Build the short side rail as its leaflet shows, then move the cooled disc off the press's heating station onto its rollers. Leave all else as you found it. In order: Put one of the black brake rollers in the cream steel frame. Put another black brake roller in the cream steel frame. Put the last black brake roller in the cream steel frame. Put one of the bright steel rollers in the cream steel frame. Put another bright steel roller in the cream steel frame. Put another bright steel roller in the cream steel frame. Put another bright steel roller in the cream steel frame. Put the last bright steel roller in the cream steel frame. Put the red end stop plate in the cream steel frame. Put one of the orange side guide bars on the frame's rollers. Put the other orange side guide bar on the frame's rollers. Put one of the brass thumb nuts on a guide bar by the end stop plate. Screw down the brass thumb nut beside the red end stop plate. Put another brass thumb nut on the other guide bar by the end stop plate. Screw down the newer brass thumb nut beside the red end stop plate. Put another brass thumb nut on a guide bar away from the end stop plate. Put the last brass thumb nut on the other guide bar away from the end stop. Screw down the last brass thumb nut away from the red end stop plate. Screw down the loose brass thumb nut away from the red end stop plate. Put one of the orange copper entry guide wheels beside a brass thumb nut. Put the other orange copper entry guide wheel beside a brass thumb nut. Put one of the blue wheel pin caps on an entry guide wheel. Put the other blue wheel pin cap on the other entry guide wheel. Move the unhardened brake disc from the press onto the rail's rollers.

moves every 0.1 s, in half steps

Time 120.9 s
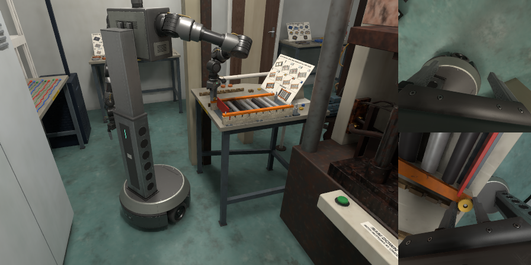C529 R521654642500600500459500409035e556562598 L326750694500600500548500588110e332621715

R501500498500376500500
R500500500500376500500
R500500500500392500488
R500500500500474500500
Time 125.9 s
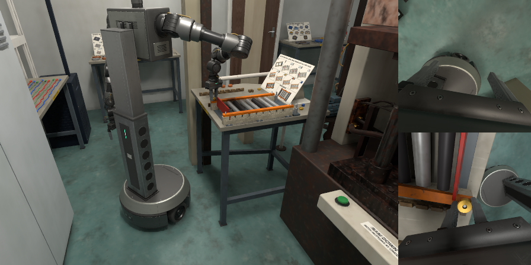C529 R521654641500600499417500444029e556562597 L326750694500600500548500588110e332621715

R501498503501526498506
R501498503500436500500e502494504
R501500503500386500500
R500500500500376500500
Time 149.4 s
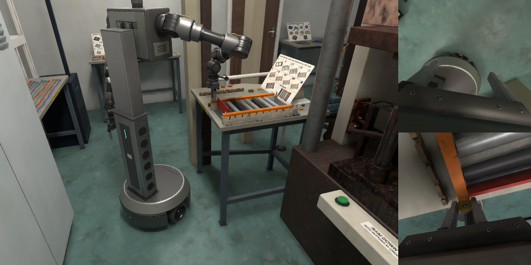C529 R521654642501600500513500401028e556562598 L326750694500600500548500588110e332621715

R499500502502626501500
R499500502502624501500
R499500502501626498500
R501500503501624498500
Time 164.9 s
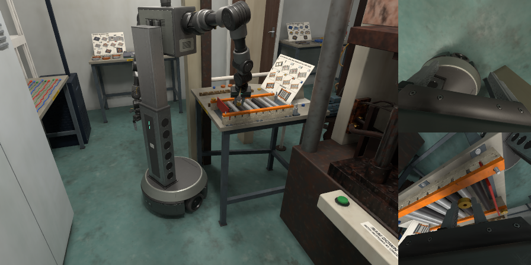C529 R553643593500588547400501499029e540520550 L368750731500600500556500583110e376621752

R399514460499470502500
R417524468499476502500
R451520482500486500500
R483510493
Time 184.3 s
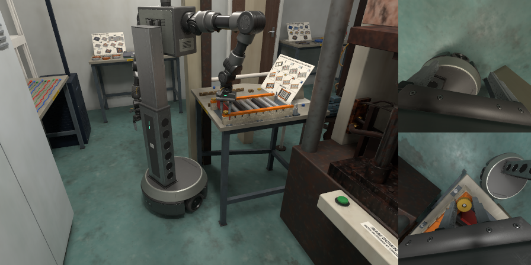C529 R536654586500600500402500518035e560529562 L368750731500600500556500583110e376621751

R500500500500392500488e497502498
R500500500500476500500
R500498500500566500500
R500498500500614500500
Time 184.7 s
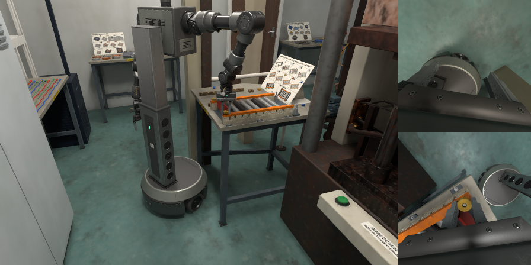C529 R536654586500600500402500519029e560529562 L368750731500600500556500583110e376621752

R498498499500626500500
R498498499500624500492
R498498499500624500500
R497498501499624502500e497500498
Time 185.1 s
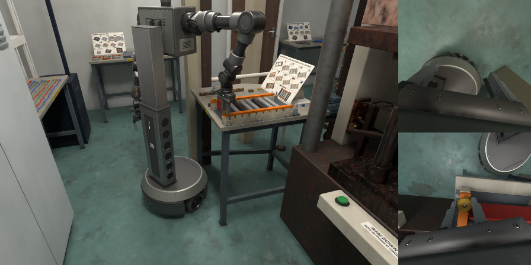C529 R537654586500600500453500588029e560529562 L368750731500600500556500583110e376621752

R497498501499616502500
R497498501500576500500
R497498501500530500500
hold
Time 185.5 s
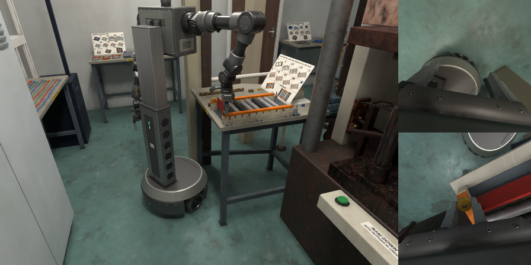C529 R537654586500600500496500600028e560529562 L368750731500600500556500583110e376621752

hold
R497498501500450500510
R497498501500400500506
R497498501500376500500e495502497
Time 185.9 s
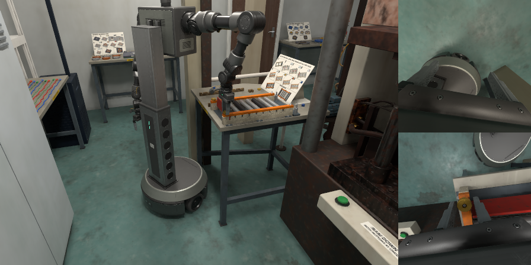C529 R536654586500600500453500589038e560529562 L368750731500600500556500583110e376621752

R499500502500374500500
R502500501500376500500
R500500500500378500500
R500500500500374500500
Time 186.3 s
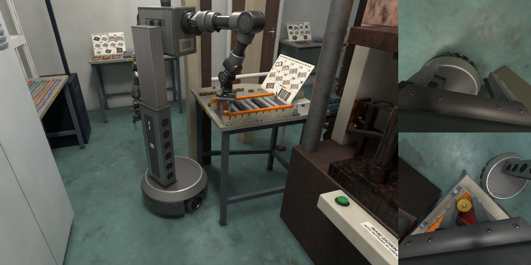C529 R536654586500600500402500519034e560529562 L368750731500600500556500583110e376621752

R500500500500392500488
R500500500500476500500
R500500500500566500500
R500500500500614500500e496498495
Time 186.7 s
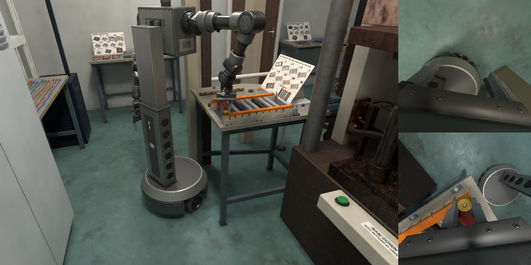C529 R536654586500600500402500519029e560529562 L368750731500600500556500583110e376621752

R500500500500624500491
R498500499500624500500
R497500501500622500500
R497500501499624502500
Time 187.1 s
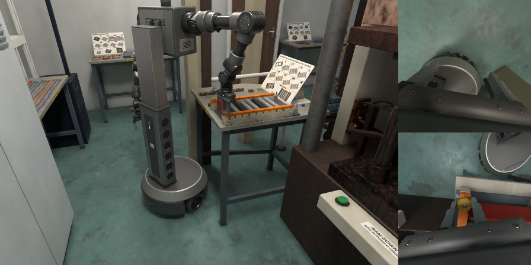C529 R537654586500600500452500588029e560529562 L368750731500600500556500583110e376621752

R497498501499610502510
R497498501500526500506
R497498501500434500500e494498494
R499498502500386500500
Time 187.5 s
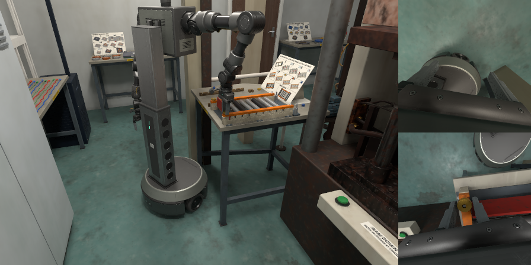C529 R536653586500600500453500588035e560529562 L368750731500600500556500583110e376621752

R502500501500376500500
R500502500500374500500
R500502500500376500500
R500500500500376500500
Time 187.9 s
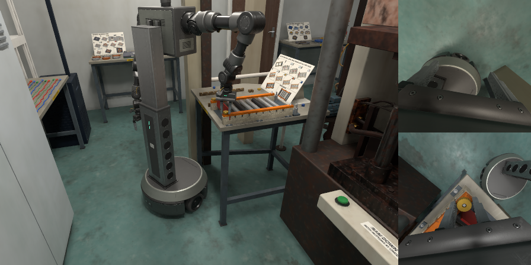C529 R536654586500600500402500519035e560529562 L368750731500600500556500583110e376621752

R500498500500394500488
R500498500500476500500
R500500500500564500500
R500500500500612500500e496498495
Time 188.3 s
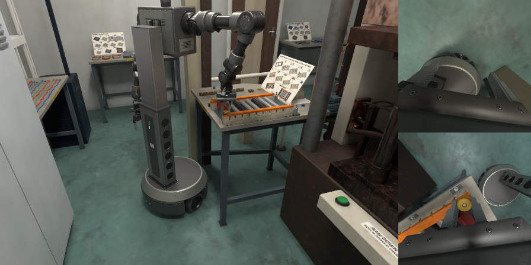C529 R536654586499600500402500519029e560529562 L368750731500600500556500583110e376621752

R498500499500624500500
R498500499500624500492
R498500499500624500500
R497500501500626500500
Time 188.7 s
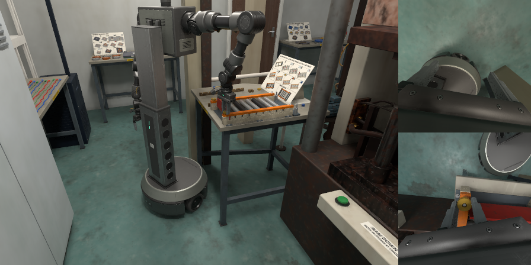C529 R537654586500600500453500588028e560528562 L368750731500600500556500583110e376621752

R497500501500610500510
R497500501500526500506
R497500501500434500500e494500494
R500500500500386500500
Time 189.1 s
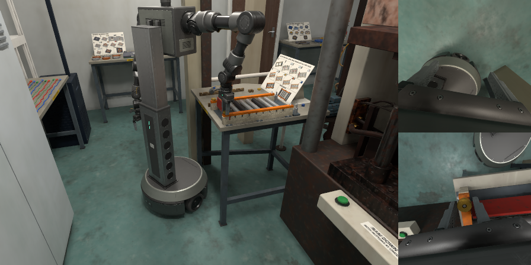C529 R536654586500600500453500588034e560529562 L368750731500600500556500583110e376621752

R502500501500376500500
R500500500500374500500
R500500500500376500500
R500498500500376500500
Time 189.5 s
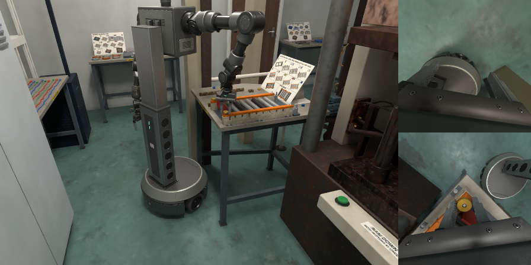C529 R536654586499600500402499519035e560529562 L368750731500600500556500583110e376621752

R500498500500390500488
R499500502500474500500
R500500500500566500500
R500500500500614500500e497502498
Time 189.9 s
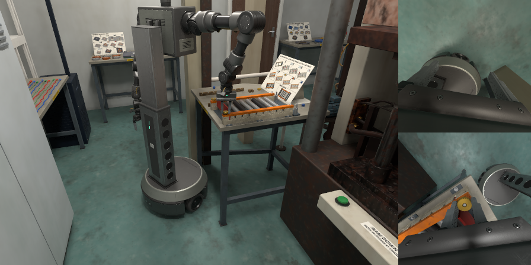C529 R536654586499600500402499519029e560528562 L368750731500600500556500583110e376621752

R500500500500624500500
R500500500500624500491
R497500501500624500500
R497500501500626500500
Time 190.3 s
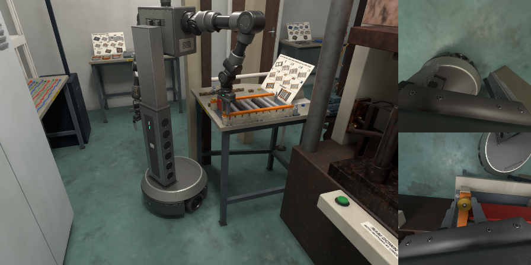C529 R537654586500600501453499588028e560528562 L368750731500600500556500583110e376621752

R497500501499616502500e495504497
R497500501499574502500
R497500501500528500500
R497500501500506500500
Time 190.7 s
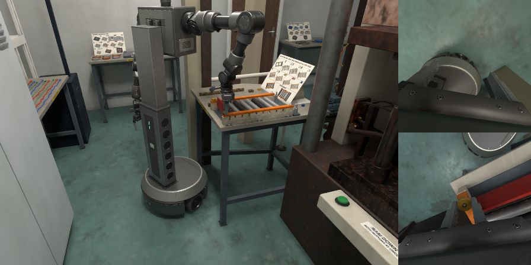C529 R537654586500600500496500600028e560528561 L368750731500600500556500583110e376621752

hold
hold
R497500501500450500510
R497500501500400500506
R497500501500378500500
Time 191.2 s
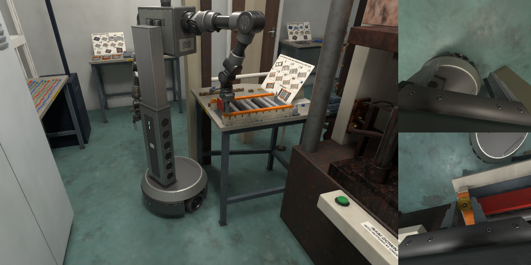C529 R536654586500600500464500593032e560528562 L368750731500600500556500583110e376621752

R499500502500374500500
R500500500500374500500
R502500501500374500500
R500500500500374500500e497502498
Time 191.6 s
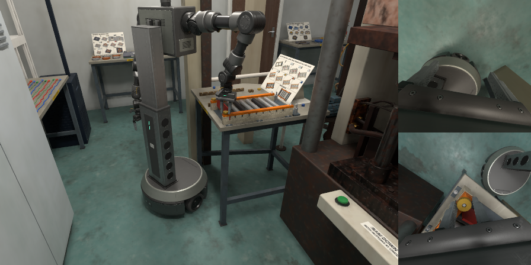C529 R536654586500600500405499530034e560529562 L368750731500600500556500583110e376621752

R500500500500392500488
R500500500500476500500
R498498499500566500500
R500498500500614500500
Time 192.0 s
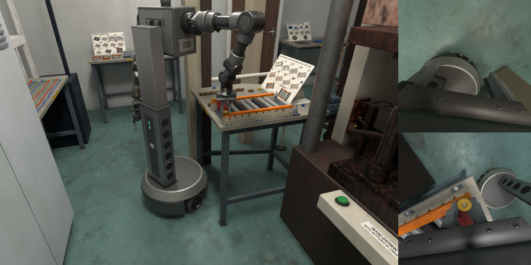C529 R536654586499600500400499509029e560529562 L368750731500600500556500583110e376621752

R498498499498622499500
R498498499498624499490
R498498499500624500500e497500498
R497498501500624500500
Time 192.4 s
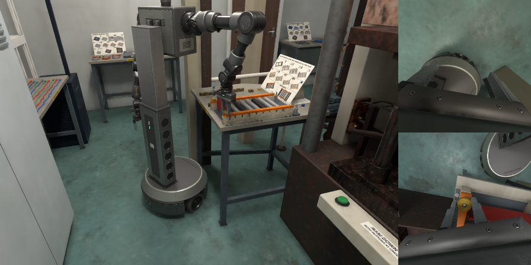C529 R537654586500600500443500582029e560529562 L368750731500600500556500583110e376621752

R497498501500608500510
R497498501500526500506
R497498501500436500500
R500500500500386500500e496498495
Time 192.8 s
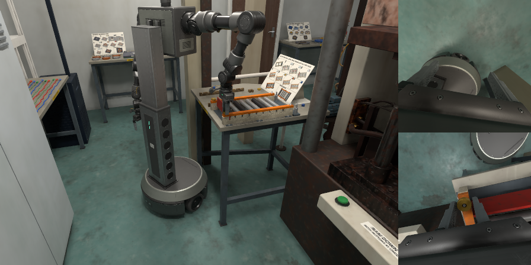C529 R536653586500600500463500593035e560529562 L368750731500600500556500583110e376621752

R500500500500376500500
R502500501500376500500
R500500500500376500500
R500500500500376500500
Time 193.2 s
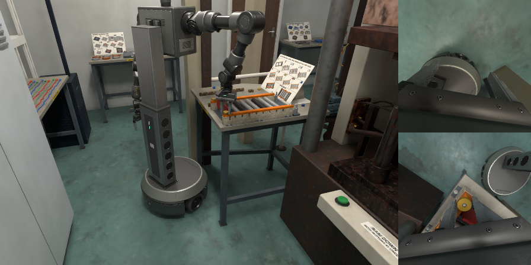C529 R536654586500600500405500530035e560529562 L368750731500600500556500583110e376621752

R500500500500392500488
R500500500500474500500
R500500500500566500500
R500500500500614500500e496498495
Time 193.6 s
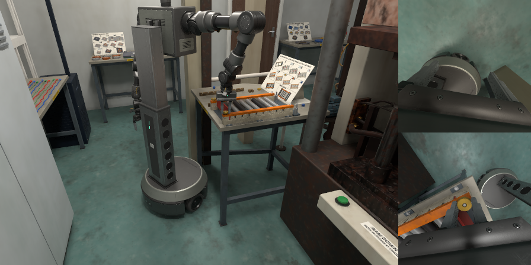C529 R536654586500600500400500508029e560529562 L368750731500600500556500583110e376621752

R500500500500624500500
R500500500500624500500
R497500501500626500490
R497500501500626500500
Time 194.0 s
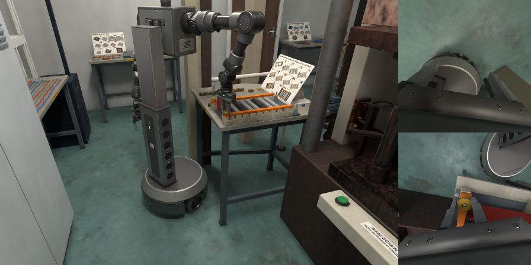C529 R536654586500600500444500583029e560529562 L368750731500600500556500583110e376621752

R497500501499608502510
R497500501499524502506
R499500502500434500500e494500494
R500500500501386498500
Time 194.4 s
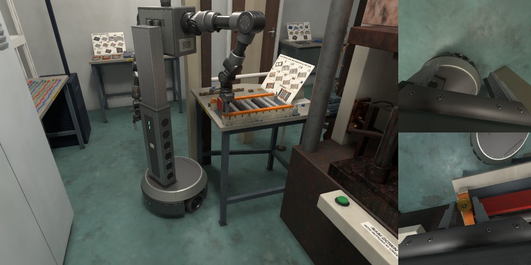C529 R536654586499600500463500593035e560529562 L368750731500600500556500583110e376621752

R500500500501376498500
R499500497500376500500
R502500501500376500500
R500498500500376500500
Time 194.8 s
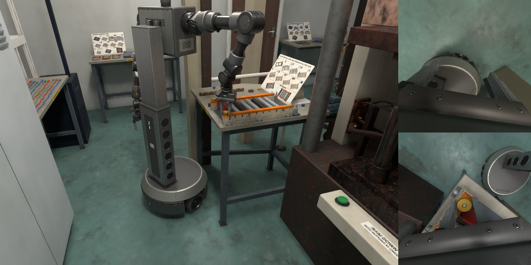C529 R536654586500600500405500530035e560529562 L368750731500600500556500583110e376621752

R499498502500392500488
R500500500500474500500
R500500500500564500500
R500500500500614500500e496498495
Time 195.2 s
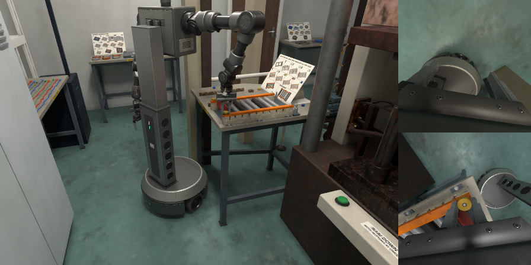C529 R536654586500600500400500507029e560529562 L368750731500600500556500583110e376621752

R498500499500626500500
R498500499500626500491
R498500499499622502500
R497500501499626502500
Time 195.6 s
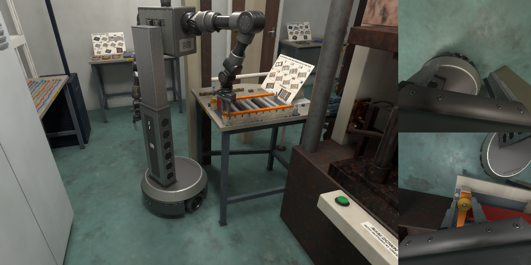C529 R537654586500600500443500582028e560528562 L368750731500600500556500583110e376621752

R497500501499616502500
R497500501500574500500
R497500501500530500500
hold
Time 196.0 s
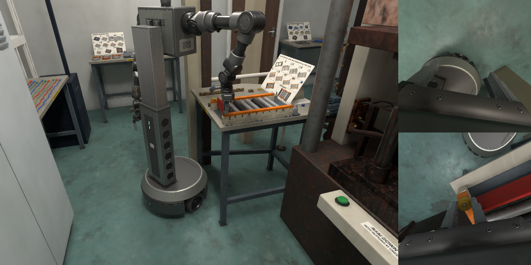C529 R537654586500600500496500600028e560529562 L368750731500600500556500583110e376621752

hold
R497500501500450500510
R497500501500400500506e496500495
R497500501500376500500
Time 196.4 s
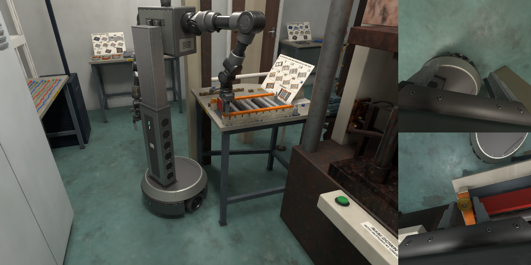C529 R536654586500600500464500593038e560529562 L368750731500600500556500583110e376621752

R500500500500374500500
R500500500500376500500
R502500501500378500500
R500500500500376500500
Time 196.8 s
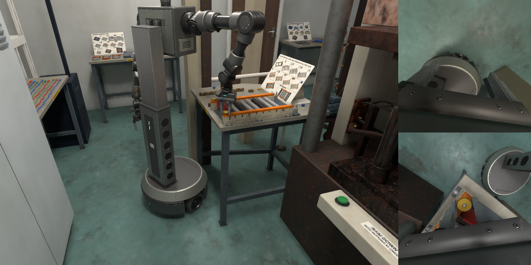C529 R536654586500600500404500530034e560529562 L368750731500600500556500583110e376621751

R500500500500392500488
R500498500500476500500
R499498502500566500500e497500498
R499498502500614500500
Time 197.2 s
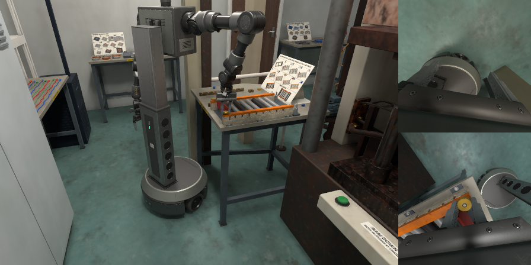C529 R536654586500600500400500509029e560529562 L368750731500600500556500583110e376621752

R499498502500622500491
R499498502500624500500
R499498502500626500500e494498494
R499498502500624500500
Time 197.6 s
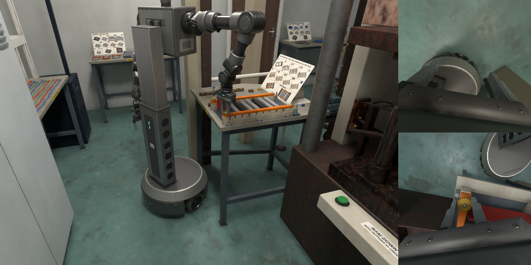C529 R536654586500600500444500583029e560529562 L368750731500600500556500583110e376621752

R499498502500608500510
R499498502500524500506
R499498502500434500500
R500500500500388500500
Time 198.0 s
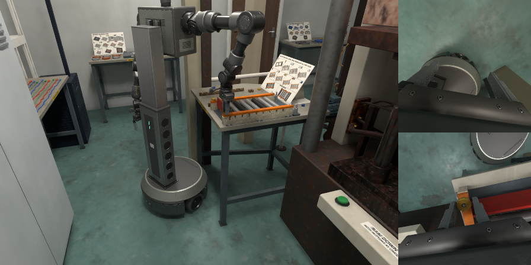C529 R536653586500600501462499593035e560529562 L368750731500600500556500583110e376621752

R500500500500378500500
R500500500500376500500
R498500499500376500500e497498496
R500500500500376500500
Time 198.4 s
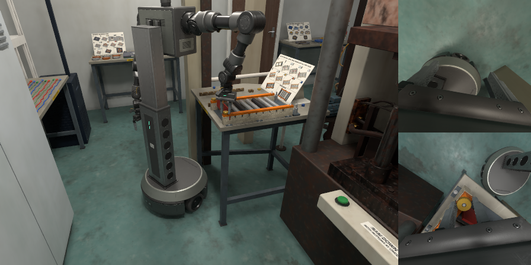C529 R536654586499600500405499530035e560529562 L368750731500600500556500583110e376621752

R500500500501392498488
R498500499500476500500
R500500500500564500500
R502500501500614500500
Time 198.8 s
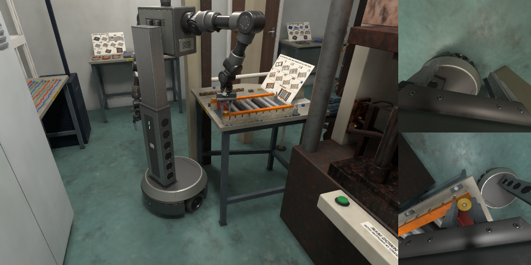C529 R536654586500600500400500508029e560529562 L368750731500600500556500583110e376621752

R498500499500624500500
R498500499499622502500e497502498
R498500499499624502491
R497500501500624500500
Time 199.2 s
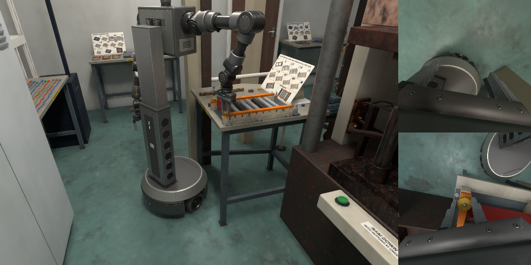C529 R537654586500600500443500582029e560529562 L368750731500600500556500583110e376621751

R497500501500608500510
R497500501500524500506
R497500501500436500500
R499500502500386500500e497498496
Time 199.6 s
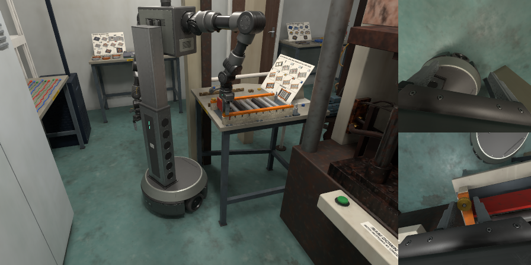C529 R536654586500600500463500593035e560529562 L368750731500600500556500583110e376621751

R500500500500376500500
R500500500500376500500
R500500500500376500500
R500498500500376500500
